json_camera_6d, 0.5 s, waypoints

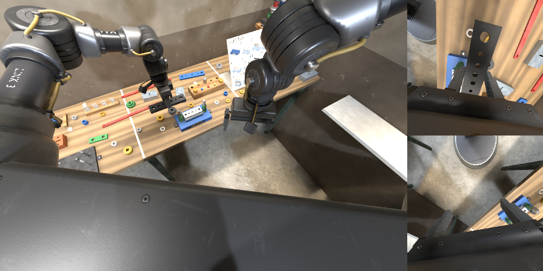R 133 -23 469, 0 48 88, -99 -10 6, 110. L -185 -169 709, -1 48 88, -46 -78 43, 44. Base. Camera 698, 0 -48 -88
{"right": {"position": [0.133, -0.023, 0.469], "rotation": [-0.118, 0.870, -0.478, -0.993, -0.103, 0.057], "gripper": 0.110}, "left": {"position": [-0.185, -0.169, 0.709], "rotation": [-0.888, 0.401, -0.227, -0.461, -0.778, 0.427], "gripper": 0.044}, "base": [0.000, 0.000, 0.000]}

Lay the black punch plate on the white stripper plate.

{"right": {"position": [0.133, -0.022, 0.468], "rotation": [-0.118, 0.871, -0.477, -0.993, -0.104, 0.057], "gripper": 0.110}, "left": {"position": [-0.077, -0.181, 0.704], "rotation": [-0.889, 0.401, -0.223, -0.459, -0.780, 0.426], "gripper": 0.034}, "base": [0.000, 0.000, 0.000]}
